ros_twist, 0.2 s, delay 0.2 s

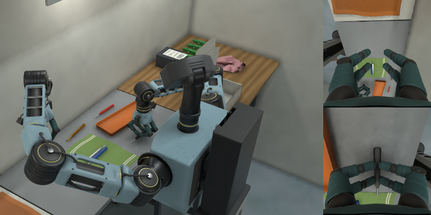R 362 -246 16, 0 0 -100, -100 3 0, 4, tips 19 -10 109, 19 10 109, -19 10 109, -19 -10 109. L 492 186 230, 0 0 -100, 100 -3 0, 27, tips 19 22 131, 19 -22 131, -19 -22 131, -19 22 131. Base. Camera -365 991 1162, 38 -73 -57, -86 -50 7

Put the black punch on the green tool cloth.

right_twist: {linear: {x: 0.121, y: 0.213, z: 0.006}, angular: {x: 0.00, y: 0.00, z: 0.00}}
right_gripper: {position: 0.000}
right_thumb: {thumb_x: 0.000, thumb_y: 0.005, thumb_z: -0.003}
right_index: {index_x: 0.000, index_y: -0.005, index_z: -0.005}
right_middle: {middle_x: 0.000, middle_y: -0.010, middle_z: -0.008}
right_ring: {ring_x: 0.000, ring_y: 0.005, ring_z: -0.006}
left_twist: {linear: {x: 0.000, y: 0.000, z: 0.000}, angular: {x: 0.00, y: 0.00, z: 0.00}}
left_gripper: {position: 0.027}
left_thumb: {thumb_x: 0.000, thumb_y: 0.000, thumb_z: 0.000}
left_index: {index_x: 0.000, index_y: 0.000, index_z: 0.000}
left_middle: {middle_x: 0.000, middle_y: 0.000, middle_z: 0.000}
left_ring: {ring_x: 0.000, ring_y: 0.000, ring_z: 0.000}
cmd_vel: {linear: {x: 0.000, y: 0.000}, angular: {z: 0.00}}
